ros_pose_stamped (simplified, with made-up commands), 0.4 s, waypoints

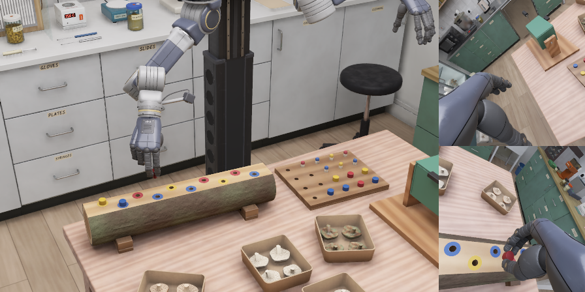R 512 -565 1041, 0 0 -100, 85 -53 0, 12, tips 15 33 125, 24 59 125, 7 60 126, -10 42 59, -21 41 54. L 458 318 1237, 0 0 -100, -100 0 0, 96, tips 15 12 123, 21 -106 124, 4 -106 125, -13 -107 122, -28 -104 102. Base. Camera 1801 -1053 1915, -76 40 -51, 47 88 -1
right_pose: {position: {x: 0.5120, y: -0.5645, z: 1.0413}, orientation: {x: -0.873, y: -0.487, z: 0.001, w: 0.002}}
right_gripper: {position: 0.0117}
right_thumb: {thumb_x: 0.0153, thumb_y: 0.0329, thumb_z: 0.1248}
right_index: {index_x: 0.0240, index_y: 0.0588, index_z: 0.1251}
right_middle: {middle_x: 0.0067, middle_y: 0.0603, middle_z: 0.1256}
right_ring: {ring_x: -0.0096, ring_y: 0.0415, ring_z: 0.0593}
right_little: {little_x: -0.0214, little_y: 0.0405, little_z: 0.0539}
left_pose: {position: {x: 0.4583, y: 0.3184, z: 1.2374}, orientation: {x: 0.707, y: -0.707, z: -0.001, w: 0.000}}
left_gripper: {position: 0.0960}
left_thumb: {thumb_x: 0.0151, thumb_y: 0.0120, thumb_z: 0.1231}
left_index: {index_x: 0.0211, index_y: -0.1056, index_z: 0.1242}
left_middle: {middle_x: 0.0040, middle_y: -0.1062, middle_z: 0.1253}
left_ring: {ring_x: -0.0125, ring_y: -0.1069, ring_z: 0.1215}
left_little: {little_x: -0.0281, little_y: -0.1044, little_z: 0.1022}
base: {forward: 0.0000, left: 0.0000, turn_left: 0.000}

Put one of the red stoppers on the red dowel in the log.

right_pose: {position: {x: 0.5049, y: -0.6134, z: 1.0412}, orientation: {x: -0.877, y: -0.480, z: -0.002, w: 0.001}}
right_gripper: {position: 0.0000}
right_thumb: {thumb_x: 0.0152, thumb_y: 0.0402, thumb_z: 0.1229}
right_index: {index_x: 0.0232, index_y: 0.0561, index_z: 0.1245}
right_middle: {middle_x: 0.0056, middle_y: 0.0544, middle_z: 0.1225}
right_ring: {ring_x: -0.0106, ring_y: 0.0425, ring_z: 0.0578}
right_little: {little_x: -0.0216, little_y: 0.0415, little_z: 0.0523}
left_pose: {position: {x: 0.4583, y: 0.3187, z: 1.2368}, orientation: {x: 0.707, y: -0.707, z: -0.001, w: 0.000}}
